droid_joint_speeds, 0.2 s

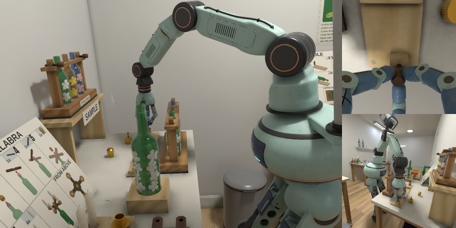R joints 36 58 70 6 46 -10, 490 -374 70, 1 0 -100, 87 -50 1, 14, tips 0 -15 145, 12 7 144, -13 7 145. Torso joints 290. Base. Camera 299 873 507, 6 -95 -31, -100 -4 -6

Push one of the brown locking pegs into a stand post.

[0.00, 0.00, 0.00, 0.00, 0.00, 0.00, 1.00, 0.000, -0.053, 0.028, 0.059, 0.033, 0.042, -0.061, 0.035, 0.042, 0.000, 0.000, 0.000, 0.00]
